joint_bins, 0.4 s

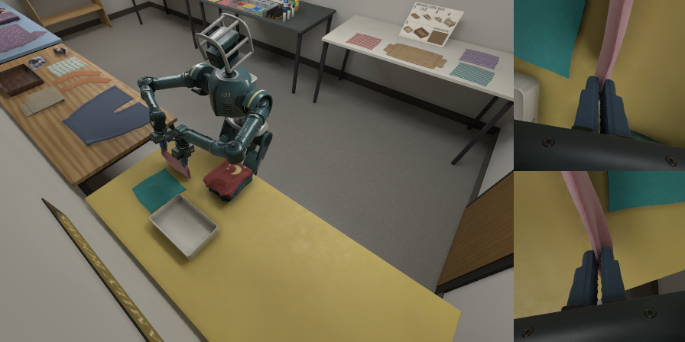R joints 89 43 -92 112 77 -84 -18, 457 -150 117, 20 0 -98, 98 -2 20, 6. L joints 86 21 -89 102 75 -88 -9, 454 29 114, 20 -1 -98, -98 0 -20, 5. Torso joints 363. Base. Camera 841 890 1125, -47 -41 -78, -64 76 -2

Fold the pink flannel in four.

128 128 128 127 128 128 127 16 128 128 128 127 128 128 128 0 128 128 128 128
